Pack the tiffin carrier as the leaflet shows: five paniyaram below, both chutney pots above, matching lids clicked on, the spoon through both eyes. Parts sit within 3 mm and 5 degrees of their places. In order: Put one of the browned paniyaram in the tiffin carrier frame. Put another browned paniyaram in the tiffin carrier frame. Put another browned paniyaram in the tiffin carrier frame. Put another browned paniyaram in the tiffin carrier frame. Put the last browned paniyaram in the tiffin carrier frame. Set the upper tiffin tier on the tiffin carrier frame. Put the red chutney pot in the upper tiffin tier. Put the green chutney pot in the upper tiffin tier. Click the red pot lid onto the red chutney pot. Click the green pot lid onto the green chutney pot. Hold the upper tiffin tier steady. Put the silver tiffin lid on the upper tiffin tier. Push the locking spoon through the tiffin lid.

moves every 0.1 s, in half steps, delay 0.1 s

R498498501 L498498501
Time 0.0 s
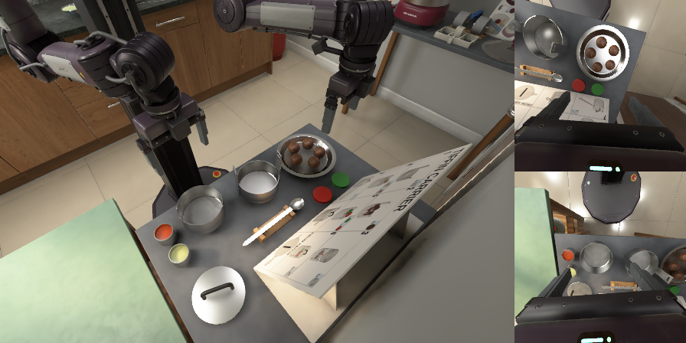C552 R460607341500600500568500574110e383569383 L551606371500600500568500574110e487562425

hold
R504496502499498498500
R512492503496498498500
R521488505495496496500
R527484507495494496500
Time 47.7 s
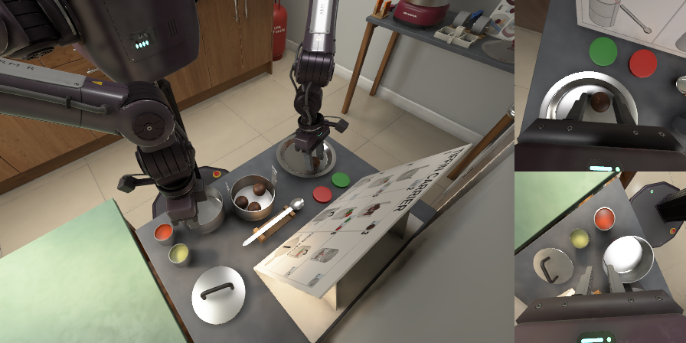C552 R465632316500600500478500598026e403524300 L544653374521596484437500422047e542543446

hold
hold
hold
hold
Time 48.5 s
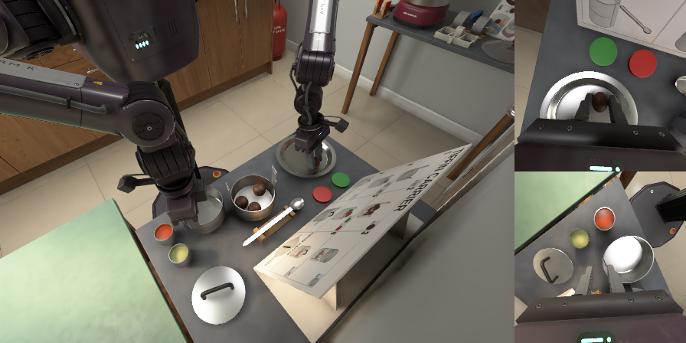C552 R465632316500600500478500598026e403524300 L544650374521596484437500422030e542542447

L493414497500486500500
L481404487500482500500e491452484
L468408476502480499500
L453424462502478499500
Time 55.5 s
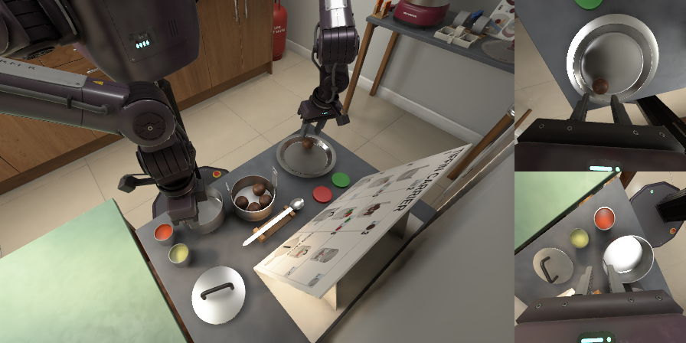C552 R465632316500600500478500598026e403524300 L540643397488598514406493467039e541535450

L498498501500500500500
hold
L498500501500500500508
L497510500
L497520500e502520489
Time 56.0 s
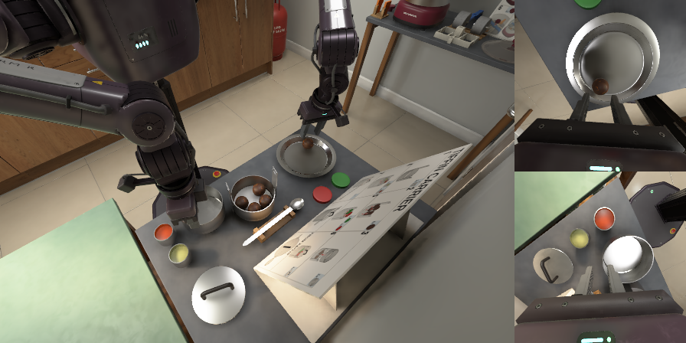C552 R465632316500600500478500598026e403524300 L540643397488598514406493467039e542535450

L498532501e504534492
L498540501e503534488
L498534501e501522484
R498500501 L498522501e500518490
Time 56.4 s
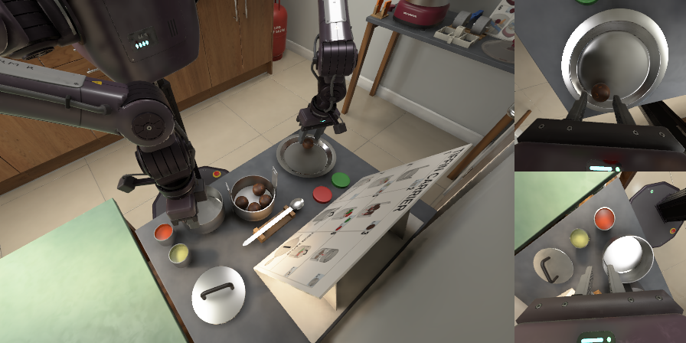C552 R465632316500600500478500598026e403523300 L540651396488598514406493467047e542541448

L498510501e500512493
Le499504491
hold
hold
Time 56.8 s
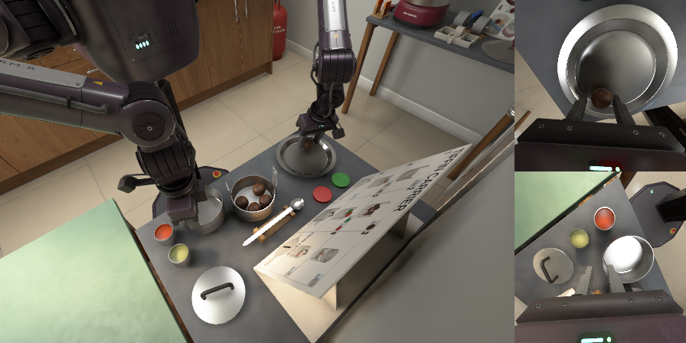C552 R465632316500600500478500598026e403524300 L540653396488598514406493467047e542542448

hold
hold
L497498500
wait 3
L497498502500500500481
hold
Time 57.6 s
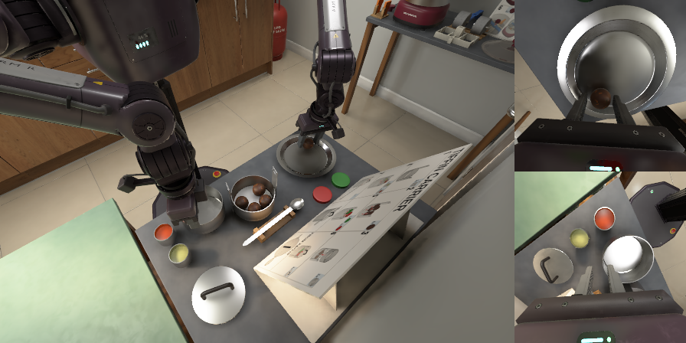C552 R465632316500600500478500598026e403524300 L540653396488598514406493467047e542542448

hold
hold
hold
hold
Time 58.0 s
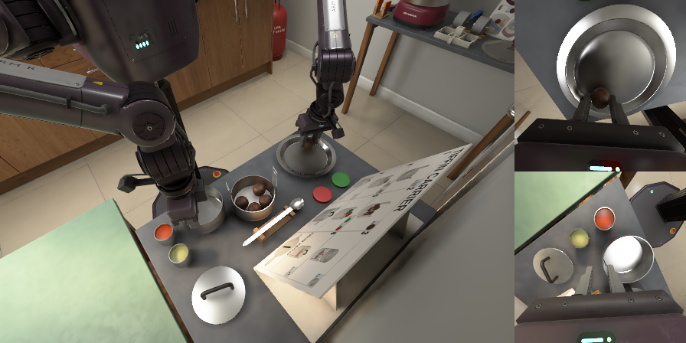C552 R465632316500600500478500598026e403524300 L540653396488598514406493467031e542542448

hold
hold
L498488501
L498470501
L494440495500494500500
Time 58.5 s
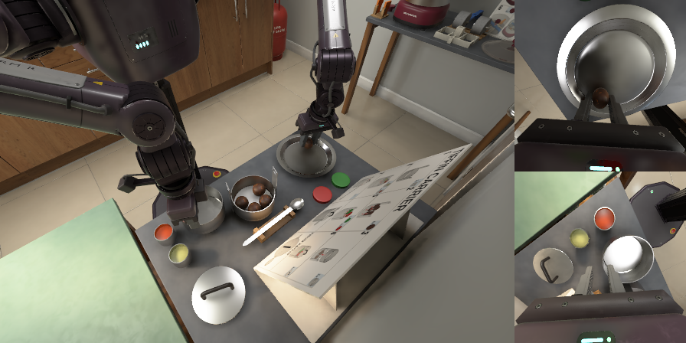C552 R465632316500600500478500598026e403524300 L540651396488598514406493467030e542541449

L483418487500490500500
L466420470500486500500
L449436453500486500500
L435456441500486500500e491482447
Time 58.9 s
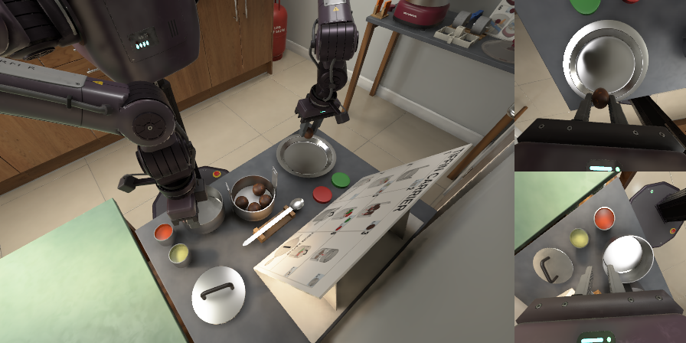C552 R465632316500600500478500598026e403524300 L535635391487598512409493459030e541535449

L428472434500484500500e490486438
L428478431500484500500e484480430
L428480434501486502500e480480428
L426478432500486500500
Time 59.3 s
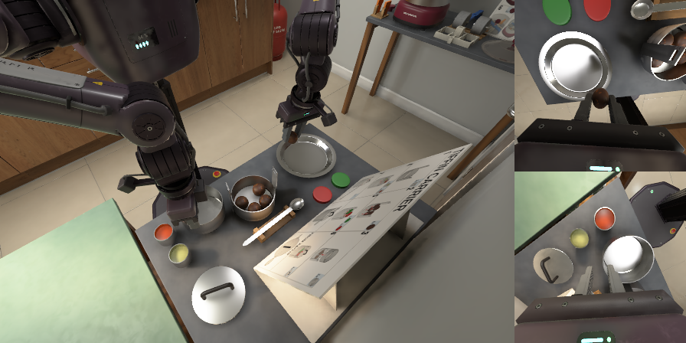C552 R465632315500600500478500598026e403524300 L520629376486598511414494449030e538530434

L426478432500486500500
L428480434500486500500
L428480434498484501500e462486431
L430480434498486501500e458478434
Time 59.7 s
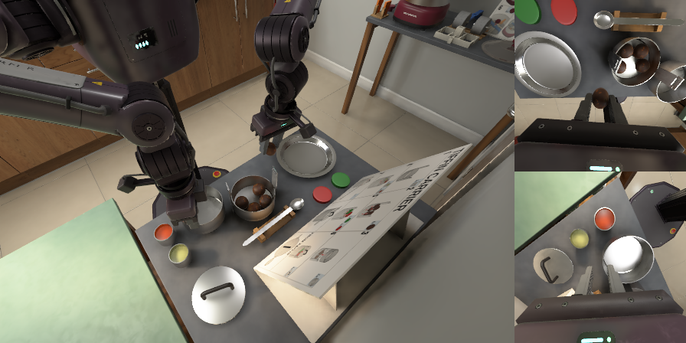C552 R465632315500600500478500598026e403524300 L503624361485598510421494439030e532529419

L435480441500488500500e461494439
L452486458500490500500
L475492479498494501500
L491496494
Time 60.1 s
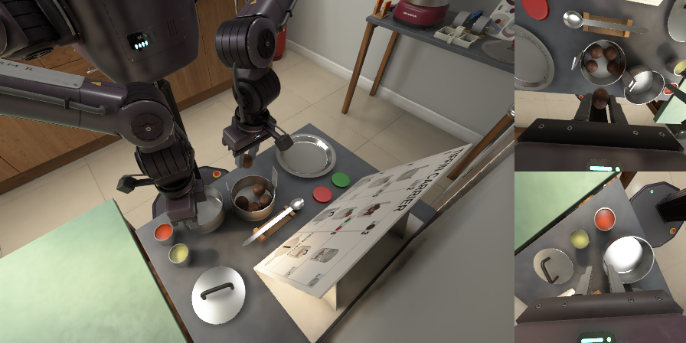C552 R464632315500600500478500598026e403524300 L491621349484598509426494432030e526528410

hold
hold
hold
hold
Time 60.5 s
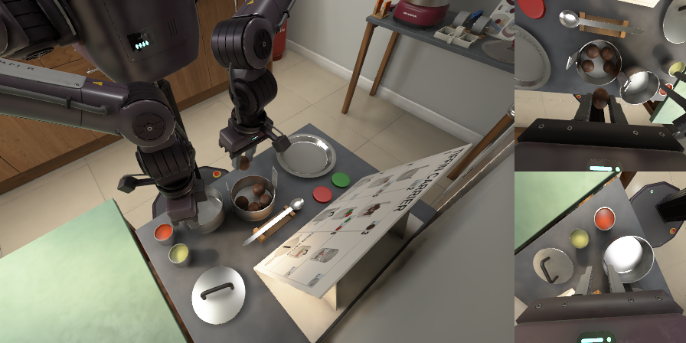C552 R465632316500600500478500598026e403524300 L491621348483598508427493432030e526528410

hold
hold
L502498503
hold
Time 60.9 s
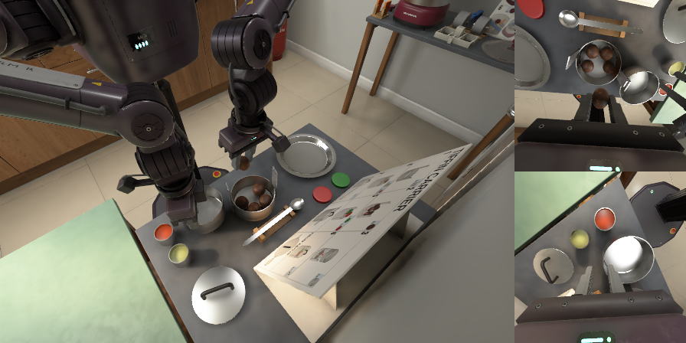C552 R465632315500600500478500598026e403524300 L491621348483598508427493432030e526528410

L501500504
hold
hold
L500498503
L500504503
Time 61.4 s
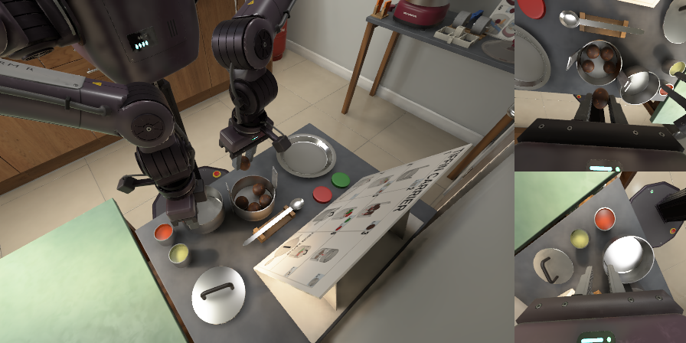C552 R465632315500600500478500598026e403524300 L491621348483598508427493432030e526528410

L500516503
L500542503
L500574503
L499592506
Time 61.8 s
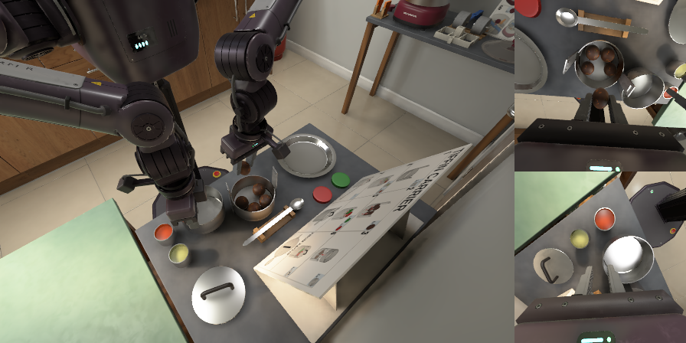C552 R465632315500600500478500598026e403524300 L491631348483598508427493432030e526534408

L499594506
L498582504499502498500
L496564505
L496544508
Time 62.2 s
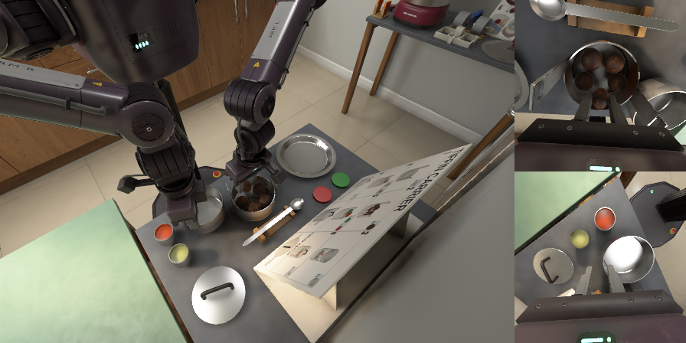C552 R465632315500600500478500598026e403524300 L491649349484598509426494433030e525545405

L497524507
L500510503
hold
L500500503
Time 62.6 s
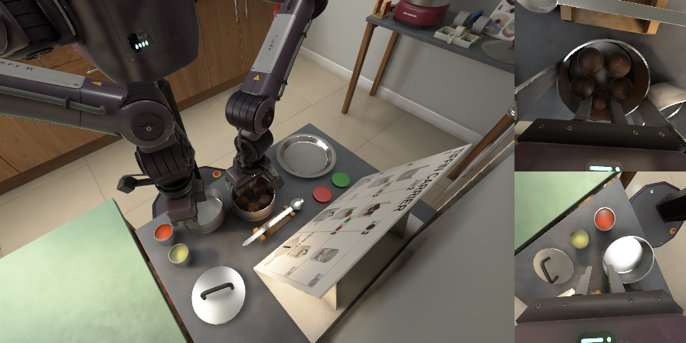C552 R465632315500600500478500598026e403524300 L490653349484598508426494433030e524547404

hold
hold
L500500503500500500509
hold
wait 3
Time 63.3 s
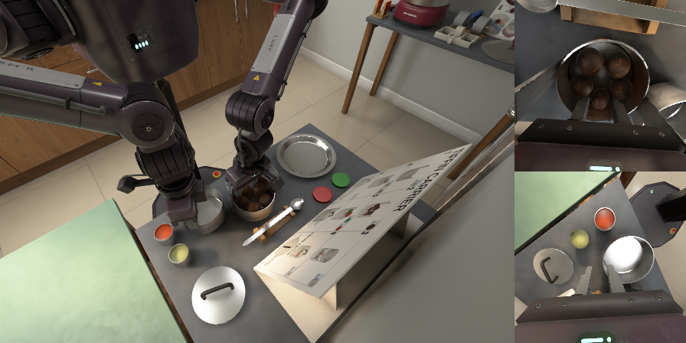C552 R465632315500600500478500598026e403524300 L490653349484598508426494433039e524547404

hold
R501504504 L500492503
R504514509e507528493 L501482502
R507522513e511536492 L503466500e502476499
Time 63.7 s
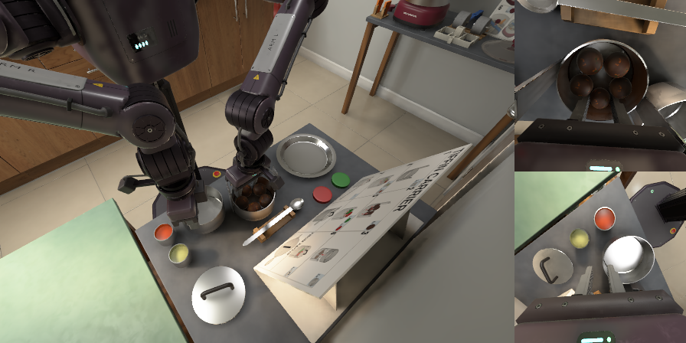C552 R465634316500600500478500598026e403526300 L490651349484598508426494433039e525546405

R505522511 L503446500499500498500
R506514508 L507428503496500495500
R502506506 L515414504495502494500
L532410507494502492500
